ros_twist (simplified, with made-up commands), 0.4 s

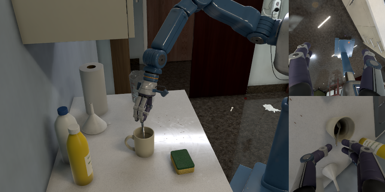R 628 -491 129, 42 1 -91, 90 13 42, 23, tips 0 -21 145, 12 20 146, -12 20 147. L 547 225 384, 0 0 -100, 0 -100 0, 126, tips 0 75 145, 12 -74 147, -12 -74 147. Camera 1310 17 707, -70 -51 -49, -57 82 -3

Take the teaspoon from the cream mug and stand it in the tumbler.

right_twist: {linear: {x: 0.013, y: -0.002, z: -0.027}, angular: {x: 0.00, y: 0.00, z: 0.00}}
right_gripper: {position: 0.024}
right_thumb: {thumb_x: 0.000, thumb_y: 0.000, thumb_z: 0.000}
right_index: {index_x: 0.000, index_y: 0.000, index_z: 0.000}
right_middle: {middle_x: 0.000, middle_y: 0.000, middle_z: 0.000}
left_twist: {linear: {x: 0.000, y: 0.000, z: 0.000}, angular: {x: 0.00, y: 0.00, z: 0.00}}
left_gripper: {position: 0.126}
left_thumb: {thumb_x: 0.000, thumb_y: 0.000, thumb_z: 0.000}
left_index: {index_x: 0.000, index_y: 0.000, index_z: 0.000}
left_middle: {middle_x: 0.000, middle_y: 0.000, middle_z: 0.000}
